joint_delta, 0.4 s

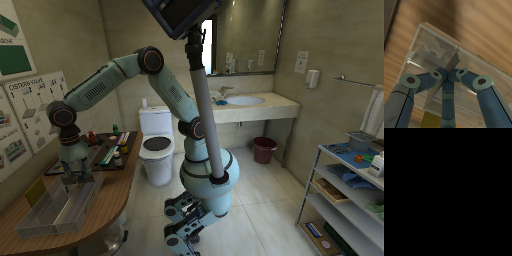R joints -30 15 95 -8 61 -56, 416 232 78, 1 -3 -100, -1 100 -3, 0, tips 0 -9 147, 6 4 146, -6 4 146. Torso joints 156. Base. Camera 72 838 516, -11 -90 -41, -99 13 -2

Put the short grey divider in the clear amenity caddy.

R499502510499488504505t500517490i487486489m513487490
